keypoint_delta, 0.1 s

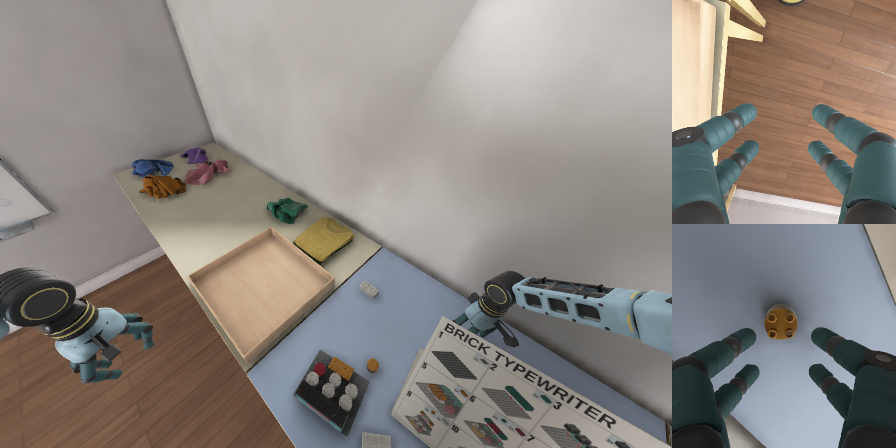R 394 694 302, 0 100 0, -95 0 -30, 45, tips 19 -31 131, 19 30 131, -19 31 131, -19 -31 131. L -428 517 179, 0 100 1, -49 1 -87, 45, tips 18 31 131, 19 -30 131, -19 -31 131, -19 30 131. Base. Camera 739, 0 67 74, 100 0 0

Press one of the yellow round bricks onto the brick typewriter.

R504502499501499499501499500t500500500i500500499m500500500r500500500 L500500500502500504497501496t500500500i500500500m500500500r500500500 B500500500
